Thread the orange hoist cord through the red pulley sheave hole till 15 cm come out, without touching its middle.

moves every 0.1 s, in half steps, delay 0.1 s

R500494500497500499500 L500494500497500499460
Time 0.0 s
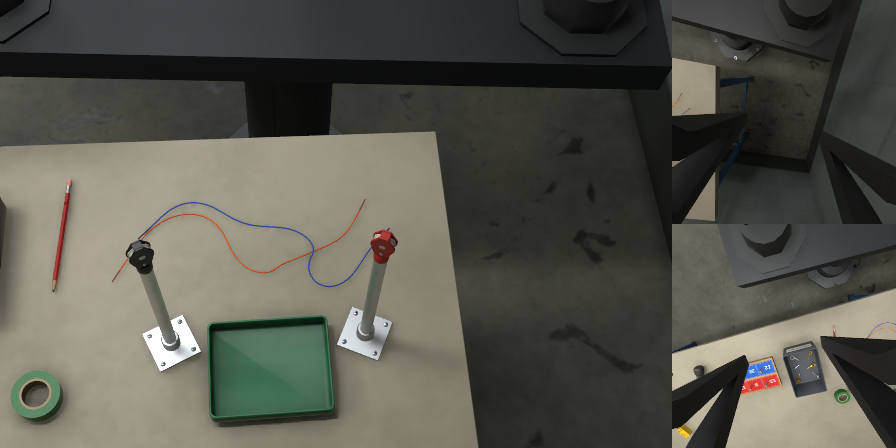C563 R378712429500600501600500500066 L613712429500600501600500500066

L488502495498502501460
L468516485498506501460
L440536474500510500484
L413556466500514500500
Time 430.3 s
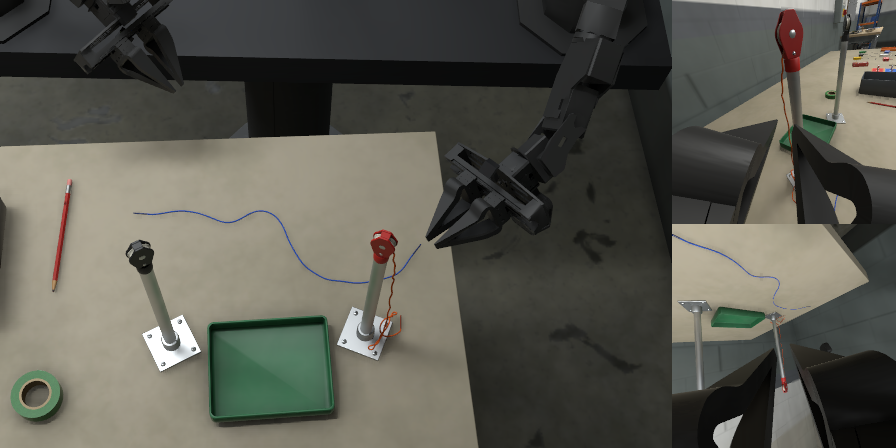C563 R462751421569544443564501577014 L540743359428523435442530575014

L477478480516486545500
L476478479516488544500
L473480478511490535500
L473480478506494526500
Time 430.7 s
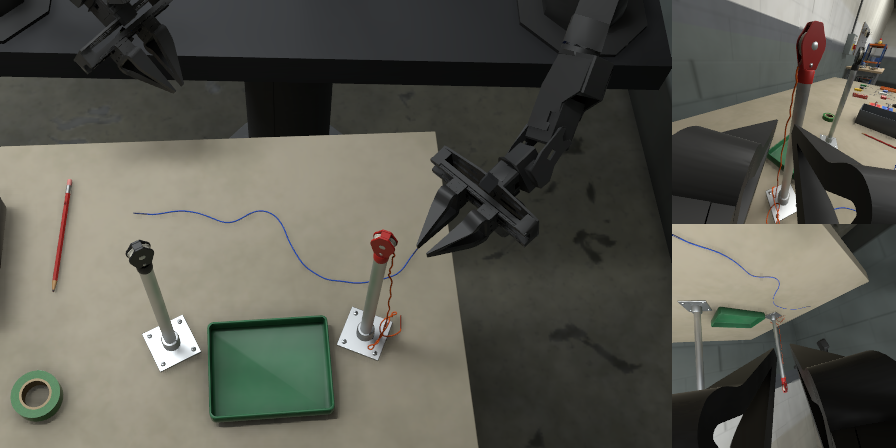C563 R462751421569544443564501577014 L537743356429515431432508573014

L474480480
L477480480
hold
hold
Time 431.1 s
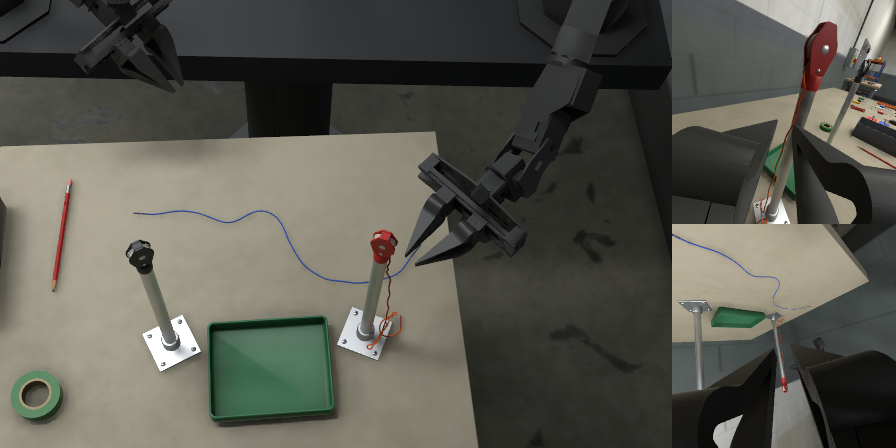C563 R462751421569544443564501577014 L534743354429512431431503572014

hold
hold
hold
hold
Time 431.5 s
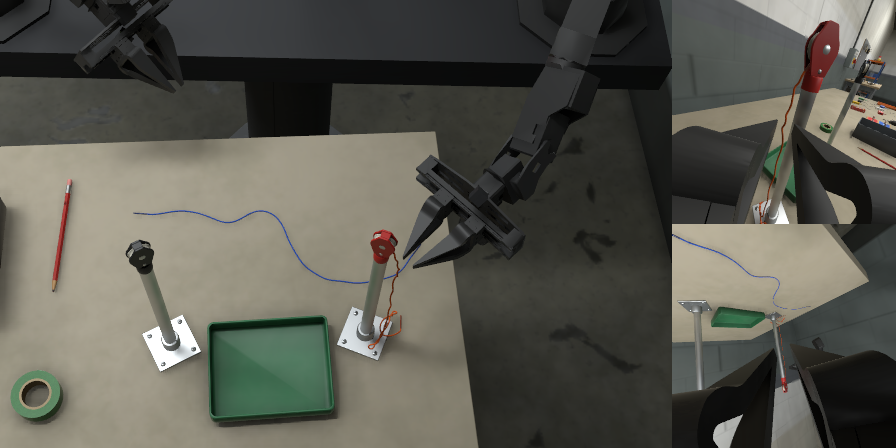C563 R462751421569544443564501577014 L534743354429512431431503572014

hold
hold
hold
hold
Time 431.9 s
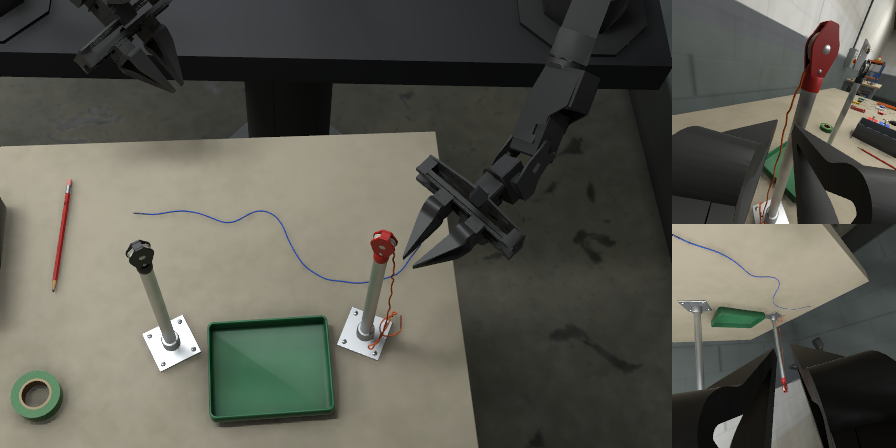C563 R462751421569544443564501577014 L534743354429512431431503572014

hold
hold
hold
hold
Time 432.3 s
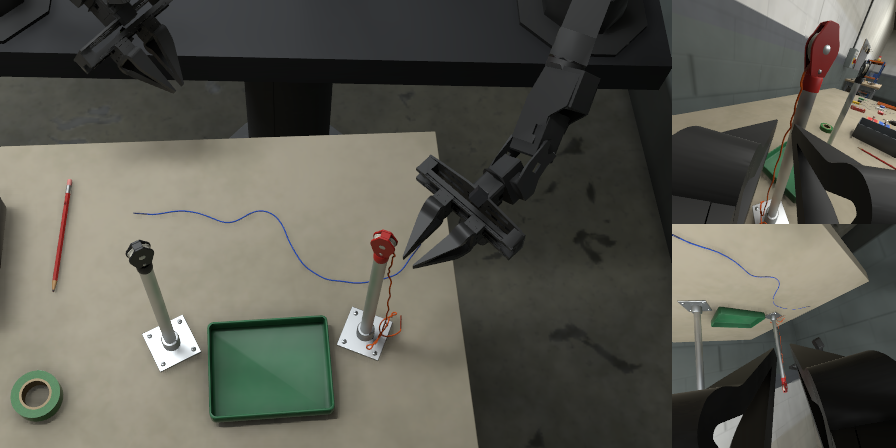C563 R462751421569544443564501577014 L534743353429512431431503572014

hold
hold
hold
hold
